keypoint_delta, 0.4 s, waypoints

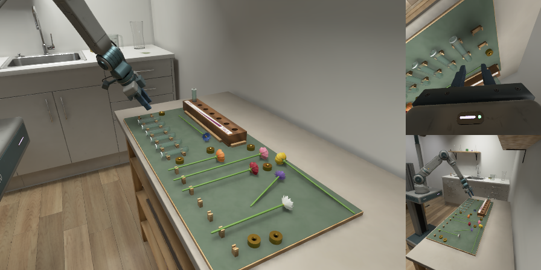R -224 356 1015, 42 85 32, -11 -30 95, 36. Base. Camera 1273, -1 44 90, 100 2 0

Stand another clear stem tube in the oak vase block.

R458529487538477487505507483 B500500500
